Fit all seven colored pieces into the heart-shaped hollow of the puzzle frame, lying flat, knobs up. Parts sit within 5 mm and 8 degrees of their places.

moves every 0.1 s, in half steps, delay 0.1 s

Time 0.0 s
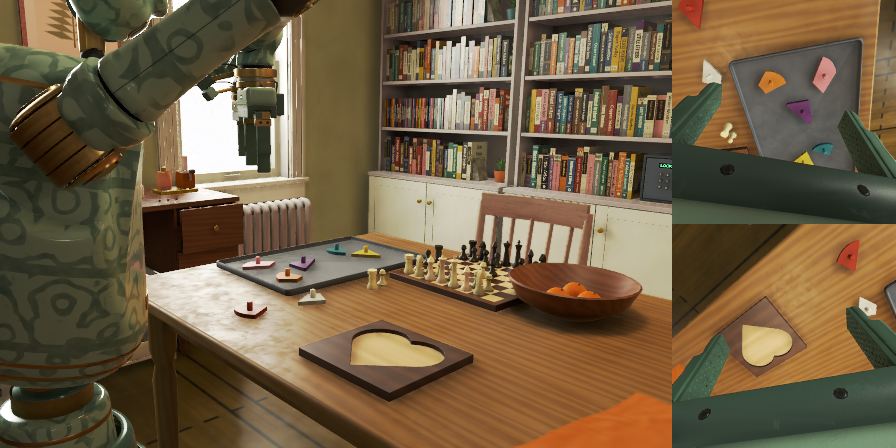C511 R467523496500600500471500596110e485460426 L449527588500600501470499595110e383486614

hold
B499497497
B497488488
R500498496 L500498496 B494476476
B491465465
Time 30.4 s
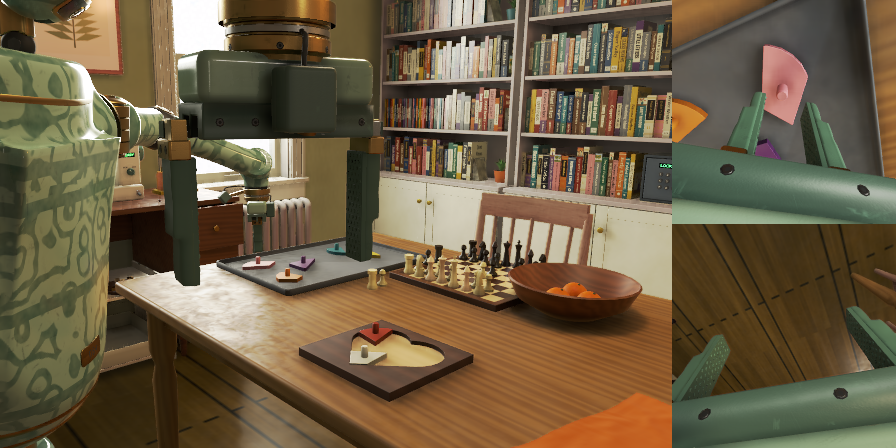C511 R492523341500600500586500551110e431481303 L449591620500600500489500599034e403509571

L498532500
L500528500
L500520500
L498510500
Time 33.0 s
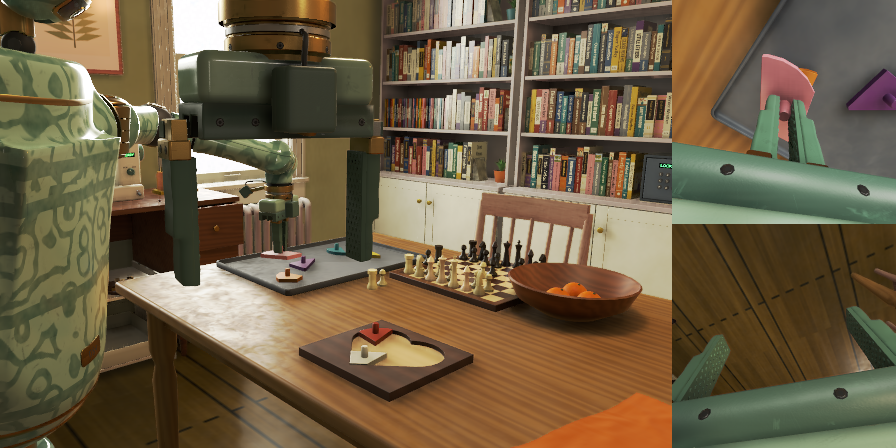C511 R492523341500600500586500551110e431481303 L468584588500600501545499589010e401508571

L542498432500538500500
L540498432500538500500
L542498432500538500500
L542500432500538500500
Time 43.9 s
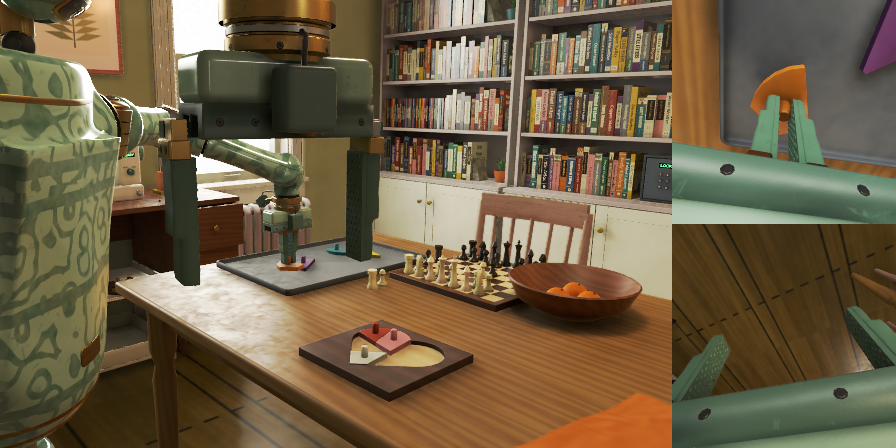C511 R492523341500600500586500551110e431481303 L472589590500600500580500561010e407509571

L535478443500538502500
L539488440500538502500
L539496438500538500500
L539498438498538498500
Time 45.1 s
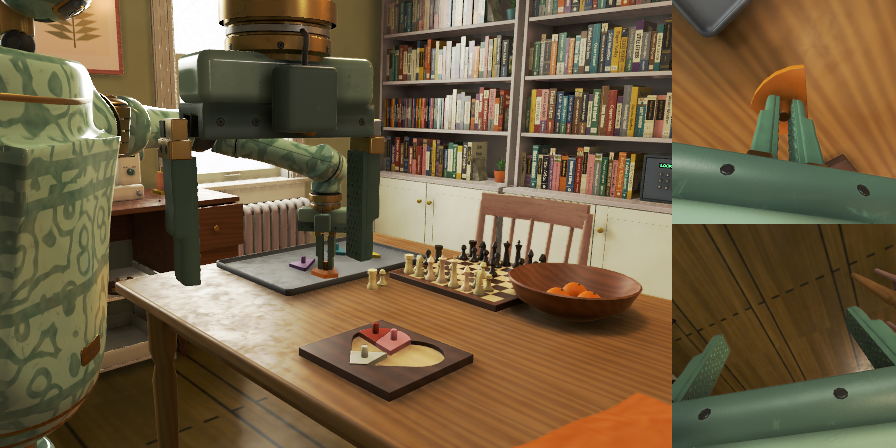C511 R492523341500600500586500551110e431480303 L496583550500600500598500480010e428510566

L539498440500538500500
L539498440500538500500
L539498440500536498500
L537498441500538498500
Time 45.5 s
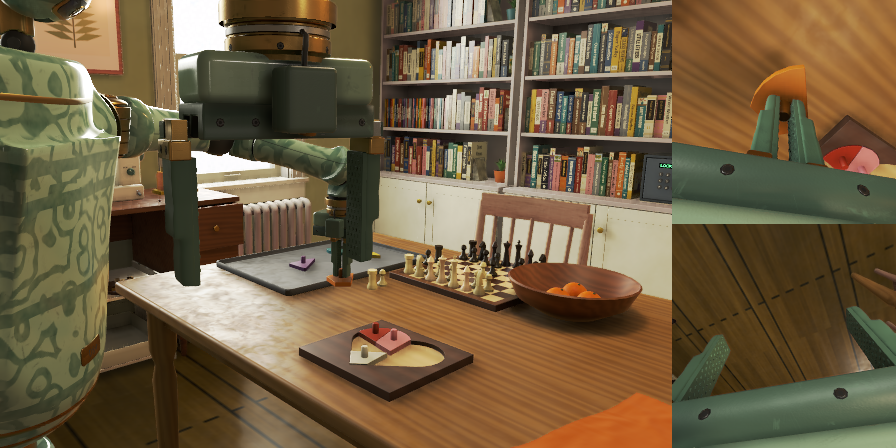C511 R492523341500600500586500551110e431480303 L505583537499600501588501452010e439512561

L537498441500538500500
L539498438500536500500
L539498438500538498500e551500464
L537498441500538498500
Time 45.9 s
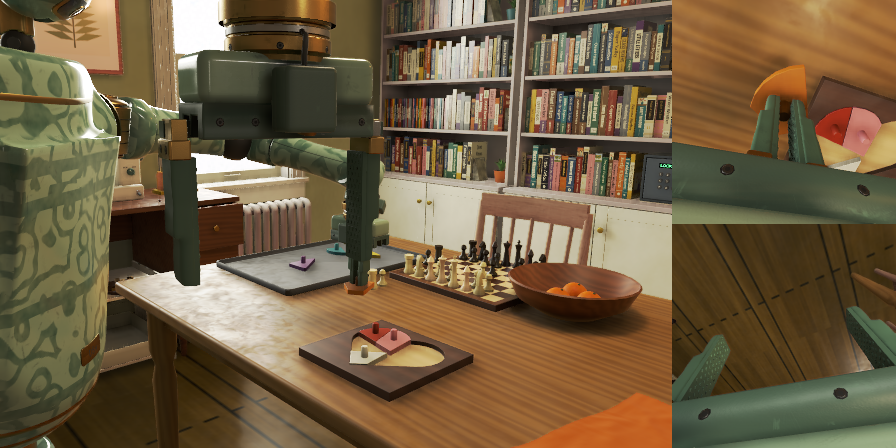C511 R492523341500600500586500551110e431480303 L513583523499600500570501429010e450514554

L539498440500538498500
L539500440500538500500
L539500440500536500500
L539500438500536498500
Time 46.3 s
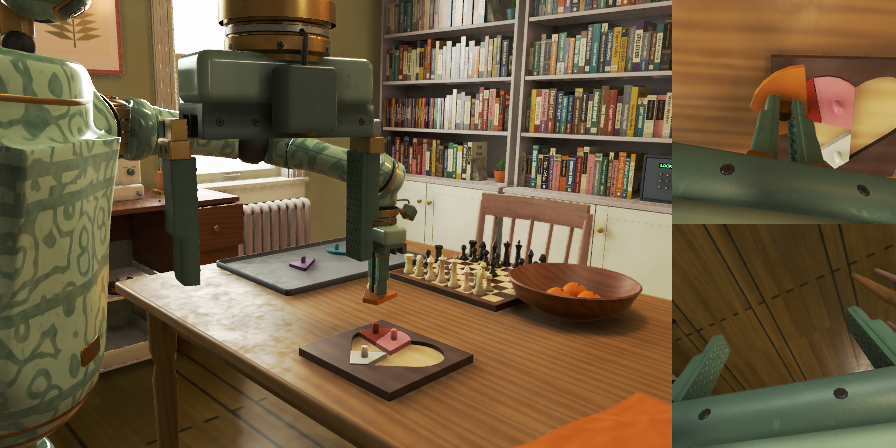C511 R492523341500600500586500551110e431481303 L521584509500600500546501411010e460514544

L537500441500538498500
L537502441500538498500
L537510441500538500500
L537516443500536500500
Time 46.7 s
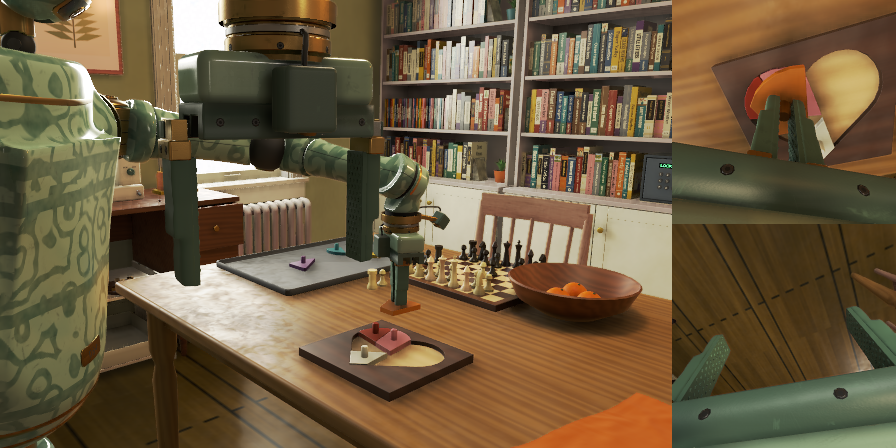C511 R492523341500600500586500551110e431481303 L530584496500600500519500402010e468517532

L530518455500524498500
L520520470500514498500
L509512487500506498500
L502502496
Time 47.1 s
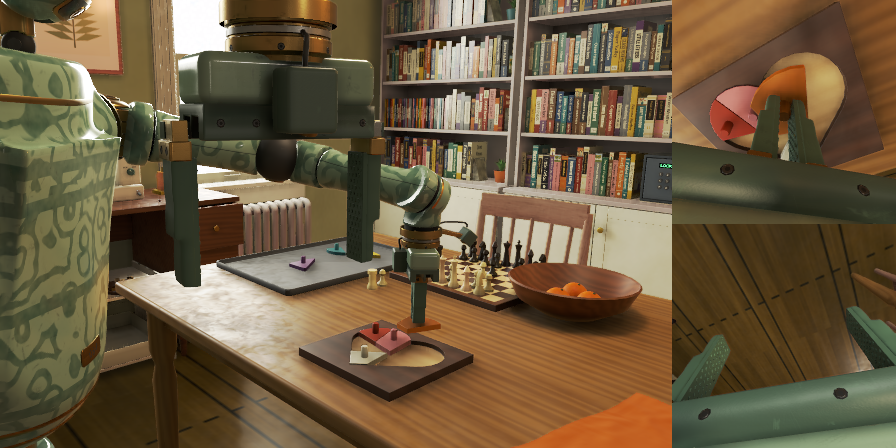C511 R492523341500600500586500551110e431481303 L536589485499600500499500400010e474521520

hold
hold
L498508500
L498520498
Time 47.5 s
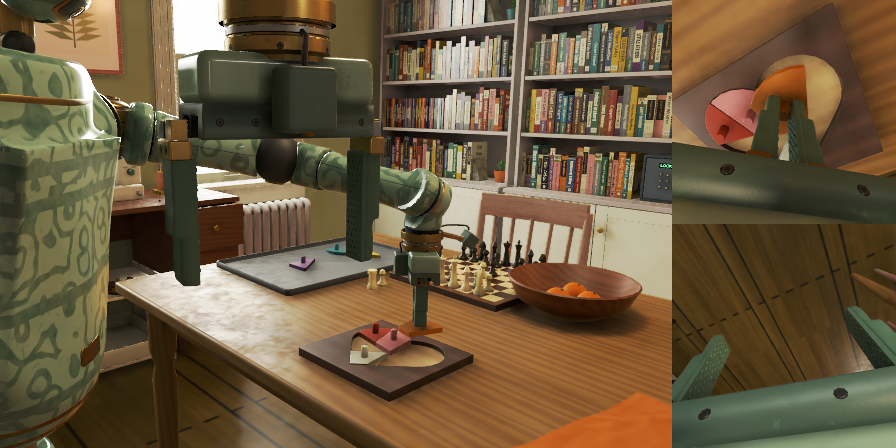C511 R492523341500600500586500551110e431481303 L536589485500600500499500400010e474521519

L498524498
L498522498500498500500
L500520500
L500518500
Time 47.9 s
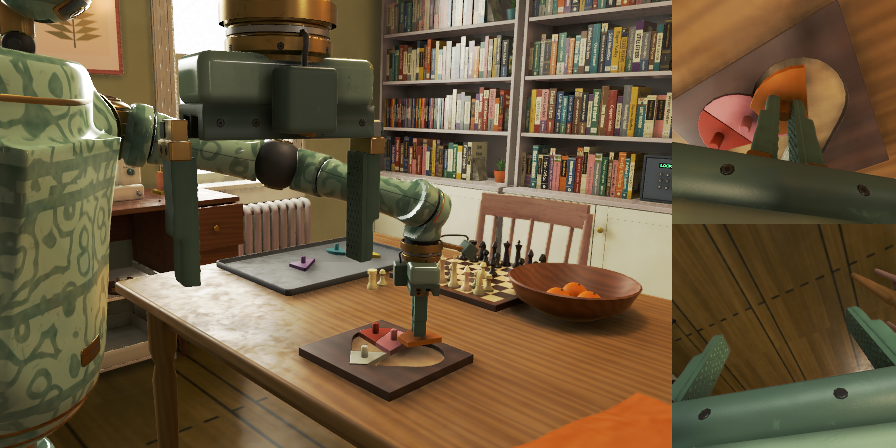C511 R492523341500600500586500551110e431481303 L536594484500600500499500400010e474524518

L500516500
L500512502500502500500
L500506502
L500504504
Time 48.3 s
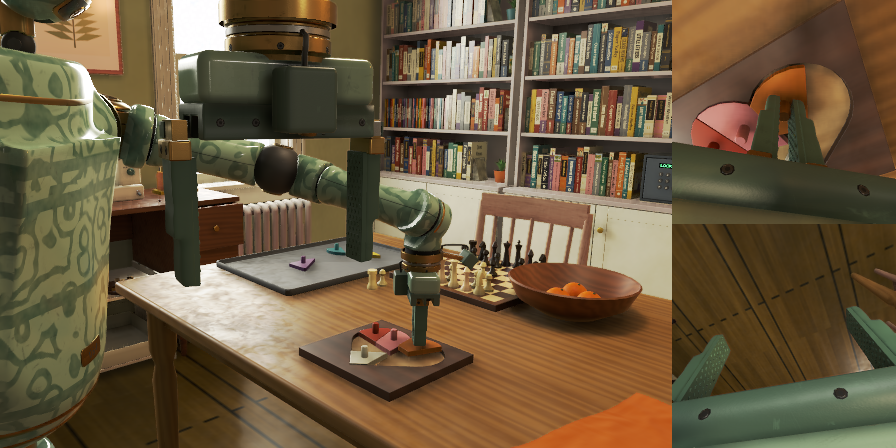C511 R492523341500600500586500551110e431481303 L536598485500600500499500400010e473526517

hold
L498500500500500500514
L498500500
hold
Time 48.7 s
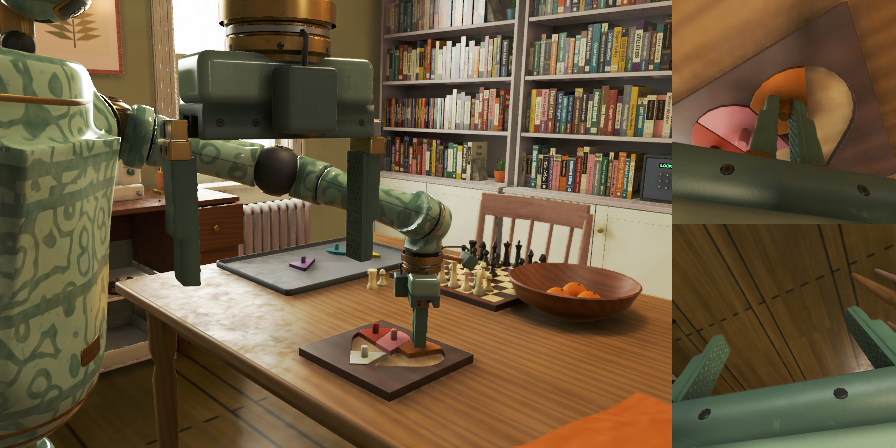C511 R492523341500600500586500551110e431481303 L536598485500600500499500400024e473526517

hold
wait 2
L500486500e502486504
L498472502
L489452509500496500500
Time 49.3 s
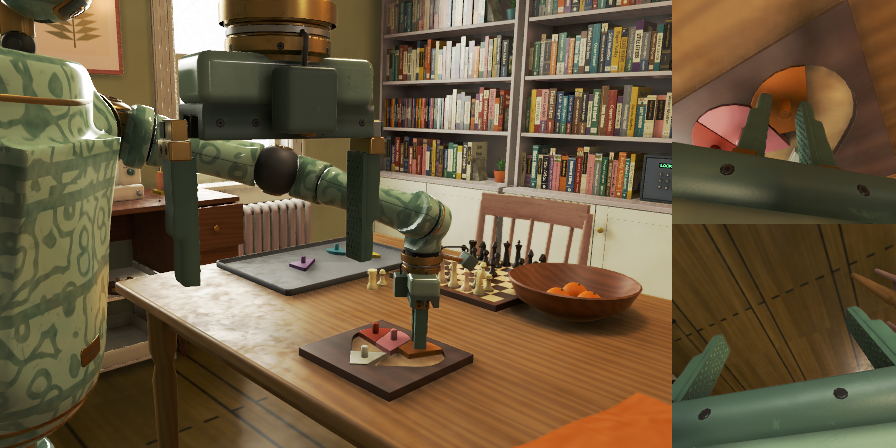C511 R492523341500600500586500551110e431481303 L536598485500600500499500400024e474525517

L475438518500492500500
L453442538500482500500
L431458556500474500510
L417478567500472502500
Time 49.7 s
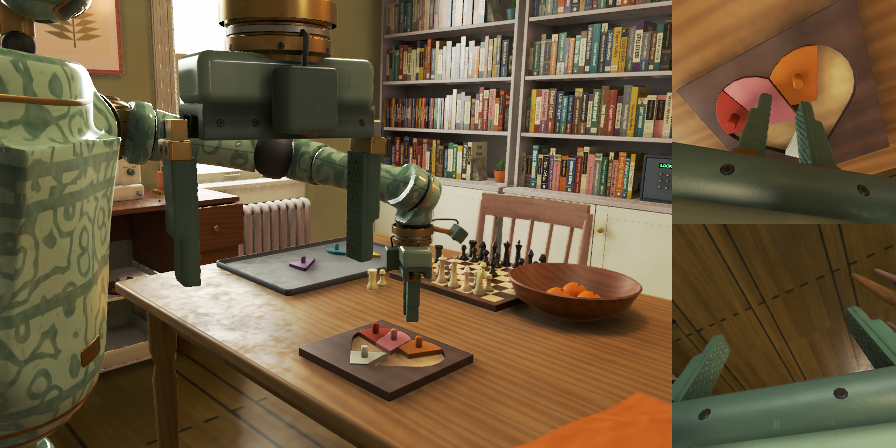C511 R492523341500600500586500551110e431481303 L531586490500600500506500400024e470519528

L414492572498470502500
L414500572498470502500
L412502572500470502500
L412500572500472502500e419484565
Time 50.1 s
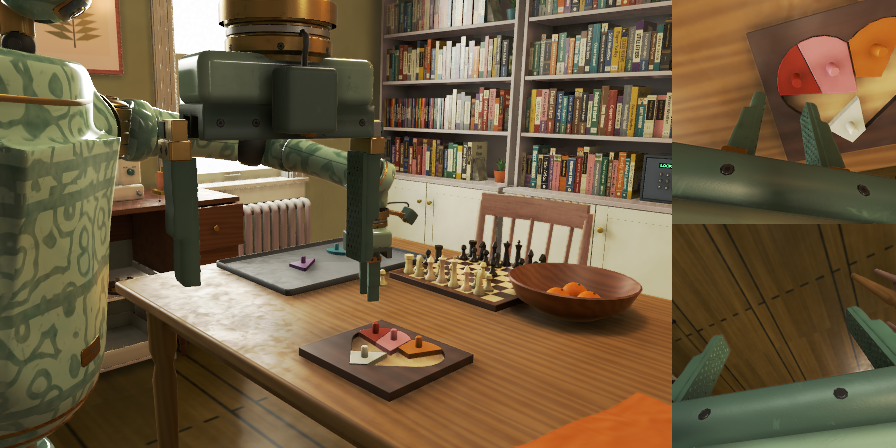C511 R492523341500600500586500551110e431481303 L514583505501600500528500404034e456515548

L414500572500472502500
L414500572500470502500
L414500574498470502500
L414500574498470502500
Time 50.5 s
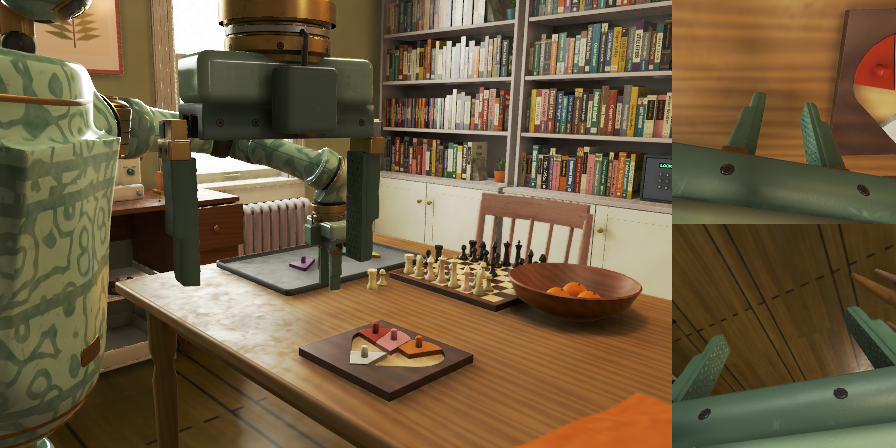C511 R492523341500600500586500551110e431481303 L496583522501600501548500412034e437512562

L412502572500470502500
L414502572500472502500
L416500571500472502500
L416500571500470502500
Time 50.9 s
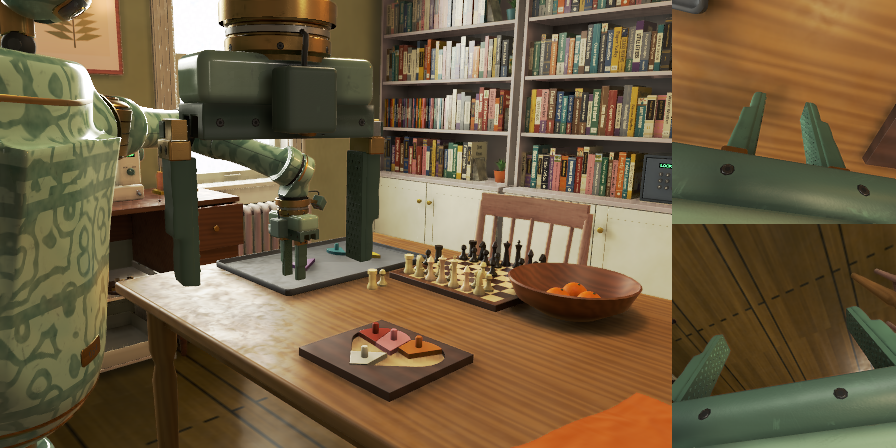C511 R492523341500600500586500551110e431481303 L477583538500600500566500425034e414510570

L416500571500470500500
L416502569500472500500
L416504569500472502500e408488486
L421510567500472502500
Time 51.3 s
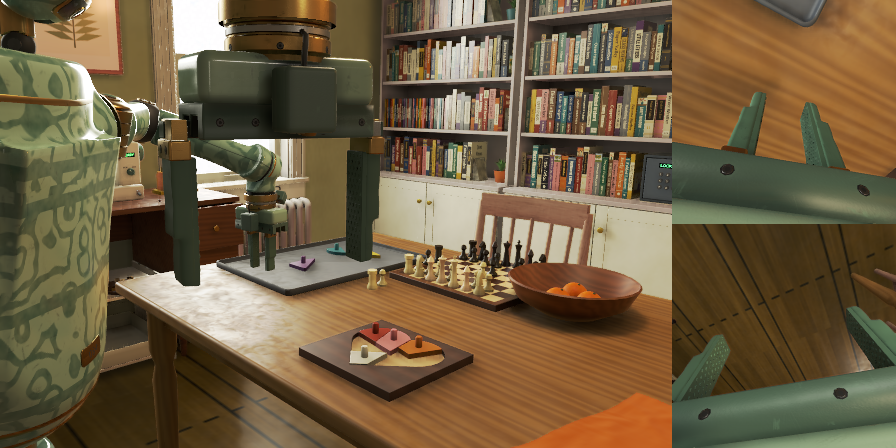C511 R492523341500600500586500551110e431481303 L459583554500600500581500442034e392505570

L429518560500476500500
L448522545500484500500
L468522527500492500500
L487514513
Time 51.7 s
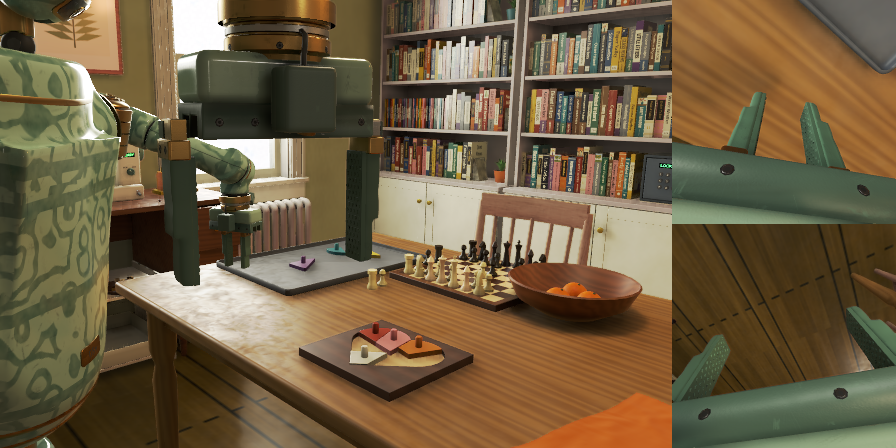C511 R492523341500600500586500551110e431481303 L444587567500600500590500457034e378503567

hold
hold
hold
B501502500
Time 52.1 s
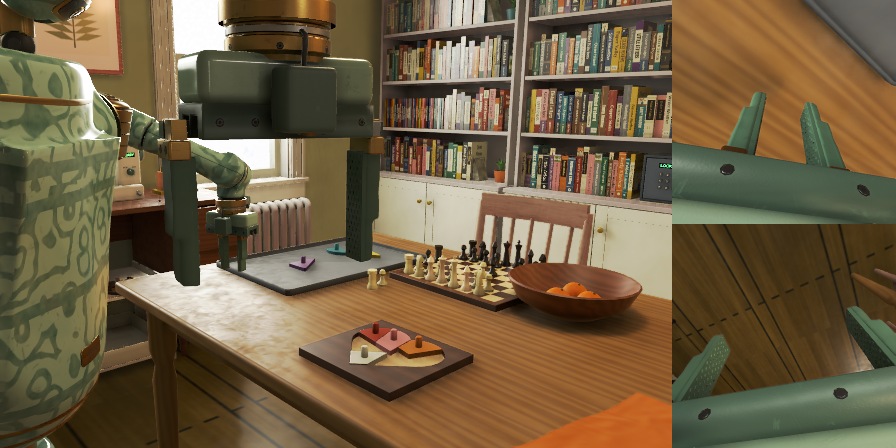C511 R492523341500600500586500551110e431481303 L443589569500600500591500458034e377503567

B505507500
B510513500
B514520499
B518527499
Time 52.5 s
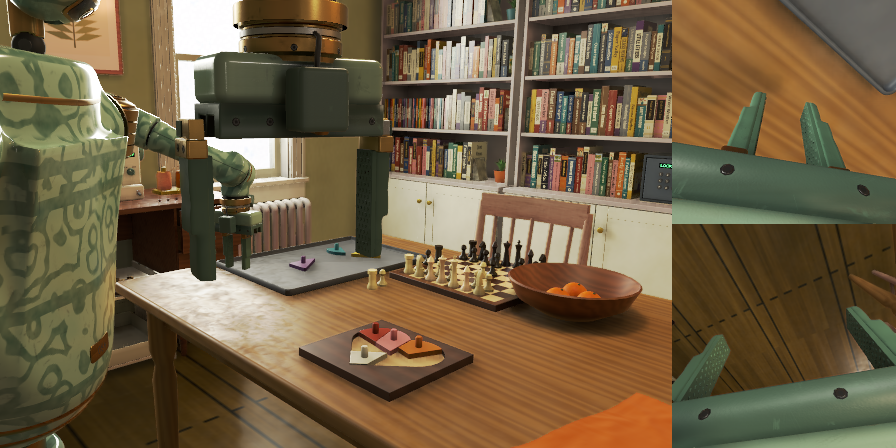C511 R494523345500600500586500551110e433481306 L445588573500600500591500458034e379503570

B522532499
B525536500
B528539500
B529541499
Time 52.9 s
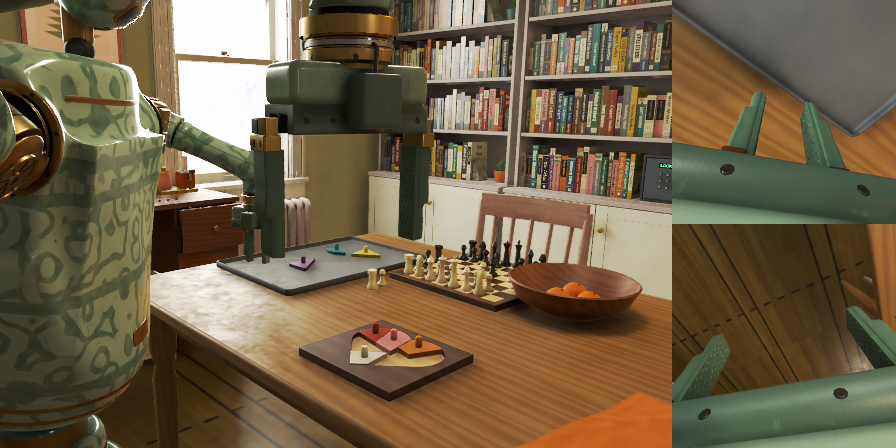C511 R503523358500600500586500550110e442481320 L454589586500600500590500457034e389503583

B529541499
B528541499
B527539499
B524535500
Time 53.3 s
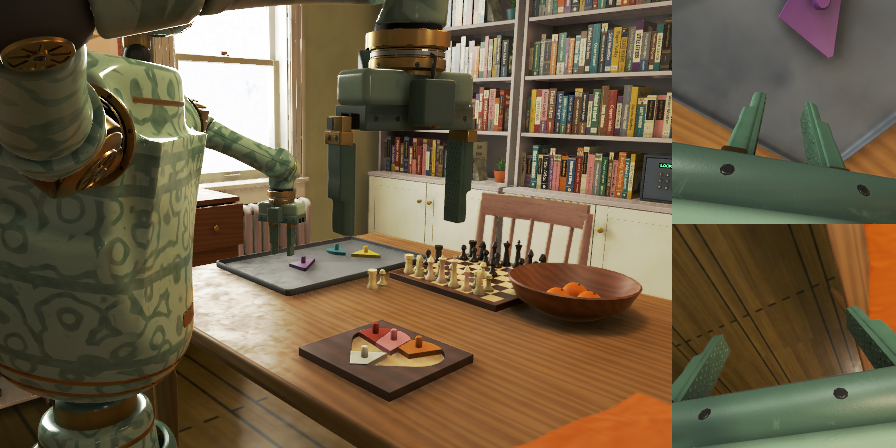C511 R517523378500600500587500550110e455481338 L469589606500600500590500457034e402503602

B521530500
B518525500
B514519499
B508512500
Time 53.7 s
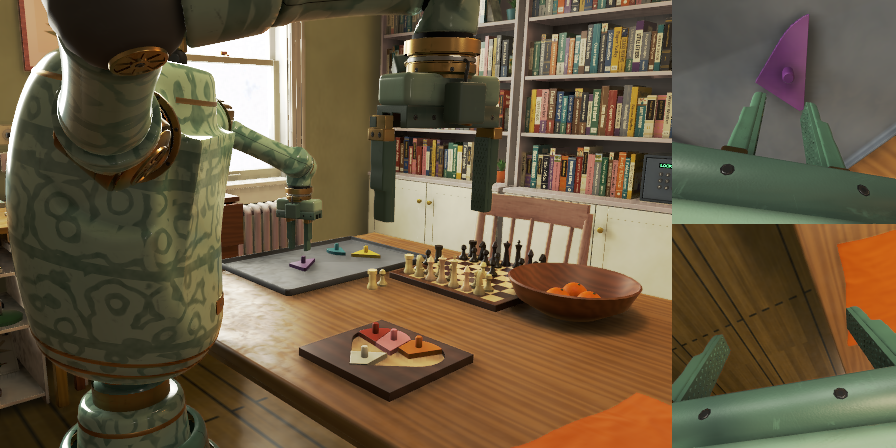C511 R526523391500600500587500550110e464481352 L478589619500600500590500457034e411503615

B503505500
hold
hold
hold
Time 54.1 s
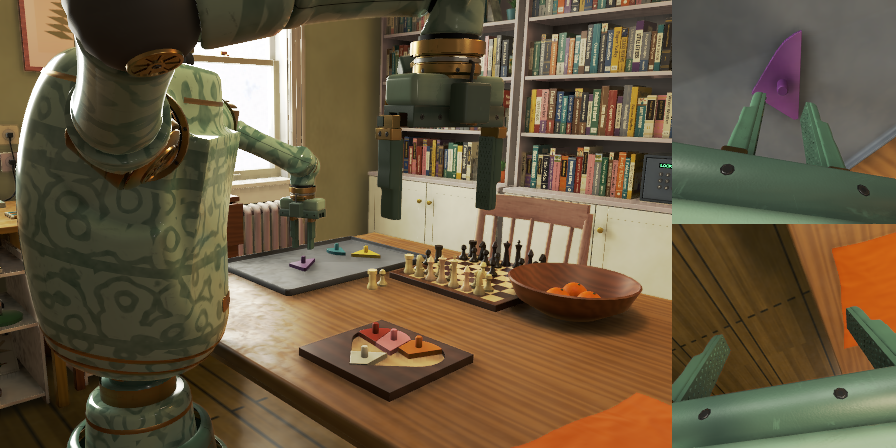C511 R527523392500600500587500550110e466481355 L479588621500600500590500457034e414503619

hold
hold
hold
hold
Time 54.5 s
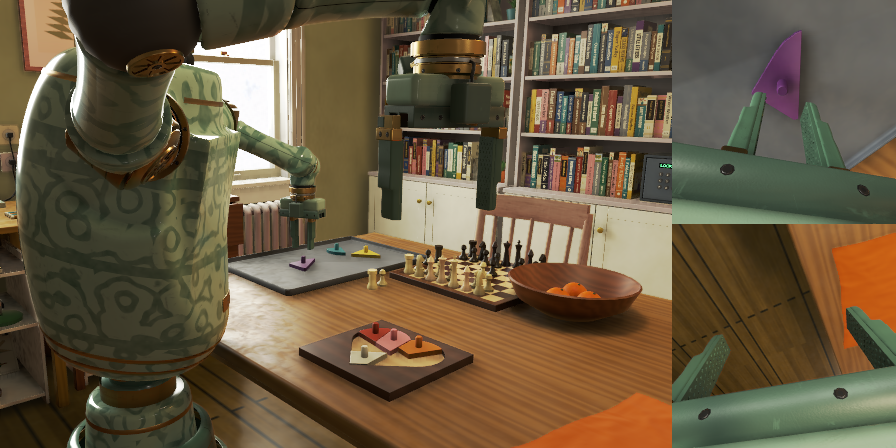C511 R527523392500600500587500550110e466481355 L479589621500600500590500457034e414503619

hold
L498512504
L497526508
L499534508
L500536504
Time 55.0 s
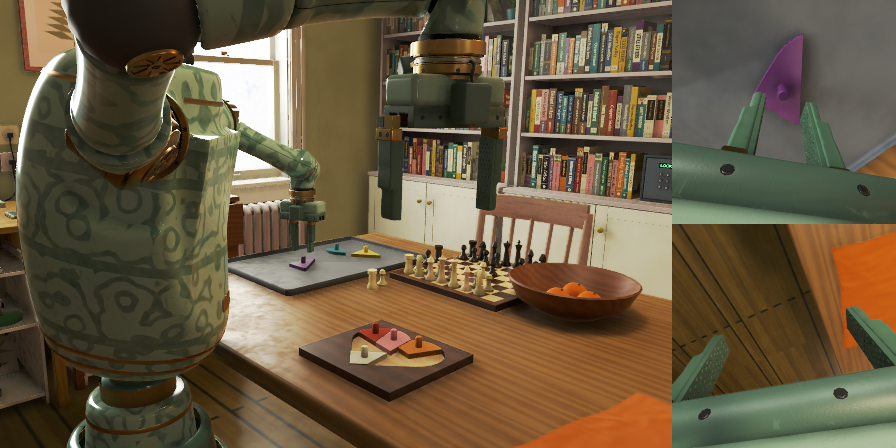C511 R527523392500600500587500550110e466481355 L479591621500600500590500457034e415503619

L498530500
L498522500
L500512500
hold
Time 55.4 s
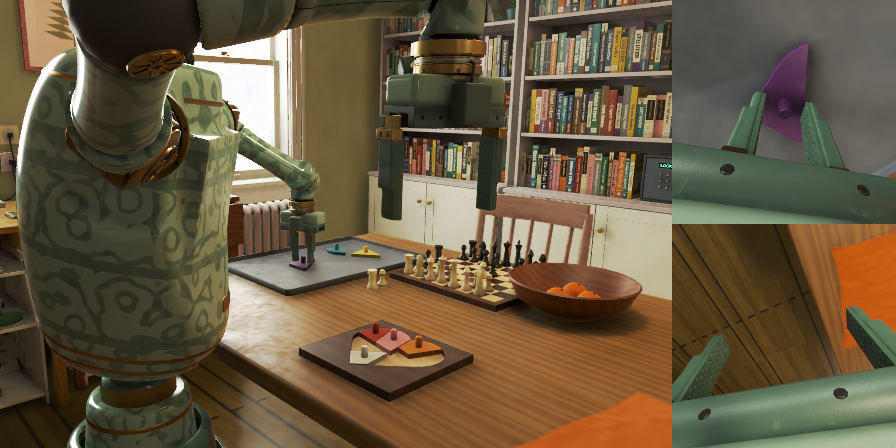C511 R527523392500600500587500550110e466481355 L479598622500600500590500457034e418504620

hold
L498500500500500500466
hold
hold
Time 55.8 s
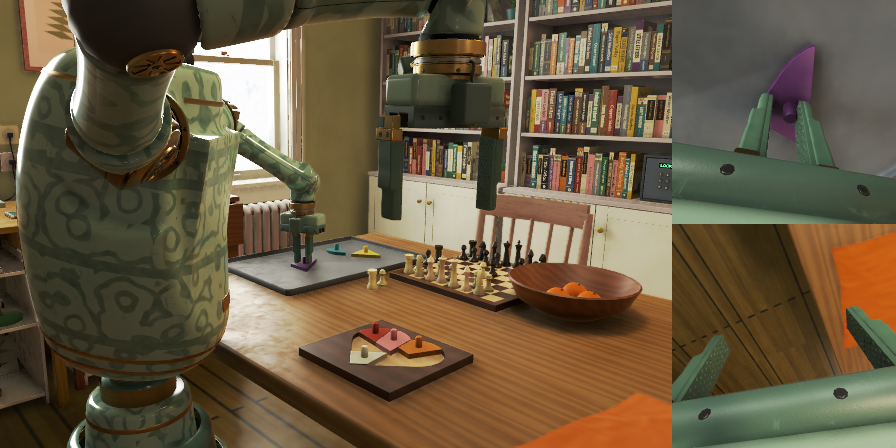C511 R527523392500600500587500550110e466481355 L479599622500600500590500457011e418504620

hold
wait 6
L500490500
L500474500
L505452494e479498494
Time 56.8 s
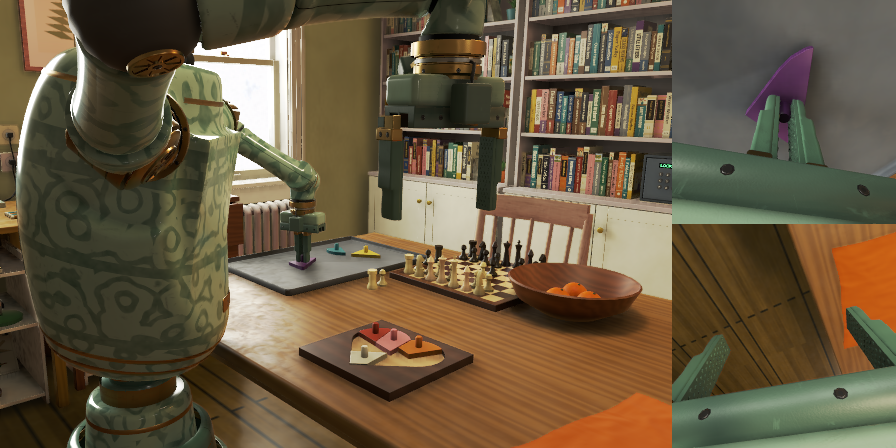C511 R527523392500600500587500550110e466481355 L479597622500600500590500457010e418504620

L517436483500498500500
L541438462500492500500
L561452443500486502500
L572472430500484502500
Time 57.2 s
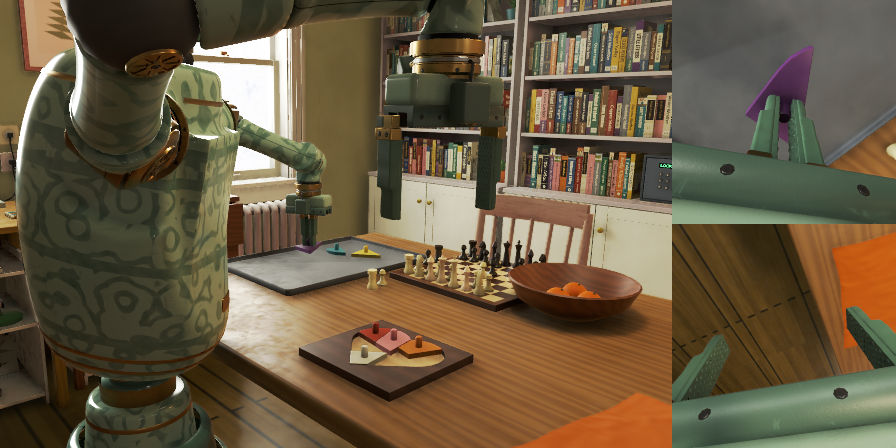C511 R527523392500600500587500550110e466481355 L485585616500600500592500461010e416503619

L574488421500486500500
L571496418498486500500
L567498414498484500500
L563500410500484500500
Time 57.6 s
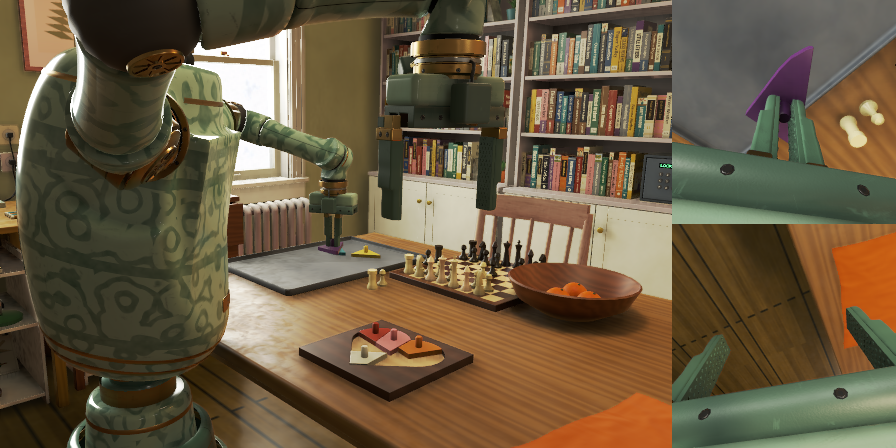C511 R527523392500600500587500550110e466481355 L501582598499600500596501472010e434506622

L558500409500484500500
L554498405500484500500
L548498404500484500500e597514480
L542498400500484500500
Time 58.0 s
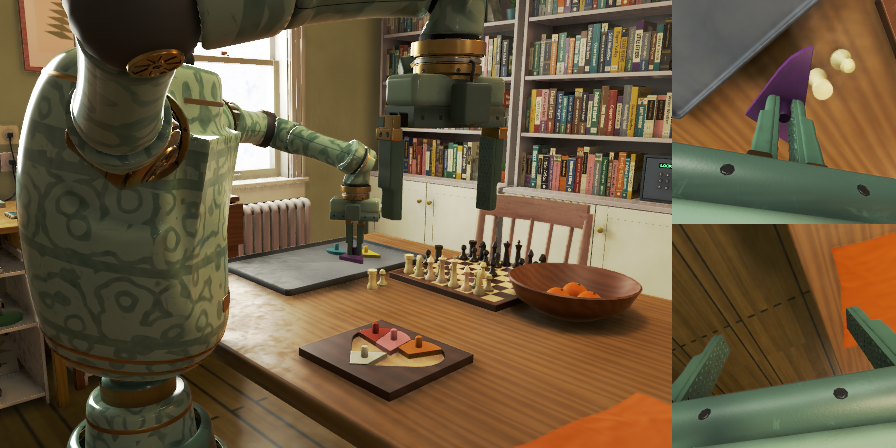C511 R527523392500600500587500550110e466481355 L513583577499600500599501484010e455511620

L536498399500484498500
L529500395500484498500
L525498395498484500500
L517498394498484500500
